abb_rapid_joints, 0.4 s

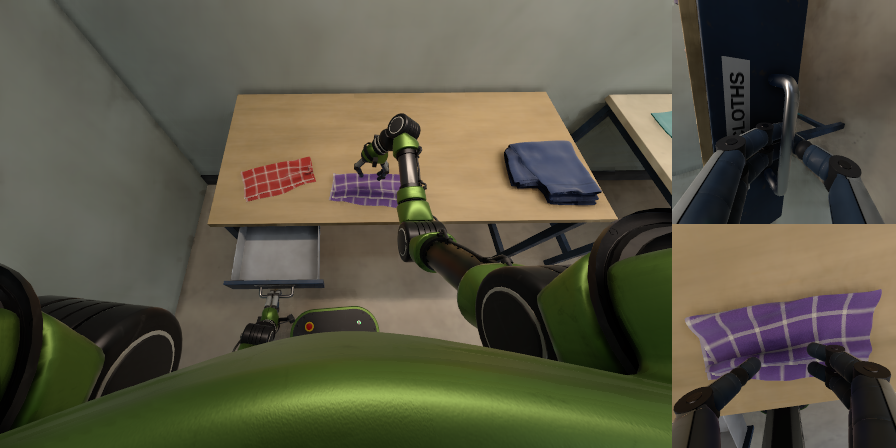R joints 3 28 73 40 -95 101, 642 -179 908, 0 0 -100, -14 -99 1, 50, tips 0 -34 145, 12 33 147, -12 33 146. L joints -11 -45 102 -3 -40 9, 254 207 727, 84 -5 -54, -54 4 -84, 0, tips 0 7 144, 12 -1 144, -12 0 145. Torso joints 677. Base. Camera 94 -5 1661, 42 -3 -91, -8 -100 0
T_ROB_R: MoveAbsJ [2.8,27.6,73.3,39.7,-95.1,101.1], vmax, fine, tool0;
T_ROB_R: g_MoveTo 49.6;
T_ROB_R: Set_thumb [0.0,-33.8,145.0];
T_ROB_R: Set_index [11.5,32.9,146.7];
T_ROB_R: Set_middle [-11.5,33.0,146.5];
T_ROB_L: MoveAbsJ [-10.5,-45.3,101.8,-3.3,-39.5,9.2], vmax, fine, tool0;
T_ROB_L: g_MoveTo 0.0;
T_ROB_L: Set_thumb [0.0,6.7,144.2];
T_ROB_L: Set_index [11.5,-1.0,144.0];
T_ROB_L: Set_middle [-11.5,0.2,144.7];
Set_torso [677.1];
Set_base [0.0,0.0,0.0];

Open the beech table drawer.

T_ROB_R: MoveAbsJ [2.8,27.6,73.4,39.7,-95.1,101.0], vmax, fine, tool0;
T_ROB_R: g_MoveTo 49.8;
T_ROB_R: Set_thumb [0.0,-34.0,145.1];
T_ROB_R: Set_index [11.5,33.0,146.6];
T_ROB_R: Set_middle [-11.5,33.1,146.4];
T_ROB_L: MoveAbsJ [-13.1,-46.7,103.2,-4.0,-40.8,12.2], vmax, fine, tool0;
T_ROB_L: Set_thumb [0.0,-12.0,134.1];
T_ROB_L: Set_index [11.5,7.7,139.4];
T_ROB_L: Set_middle [-11.5,11.7,138.1];
Set_base [-0.1,0.0,0.0];
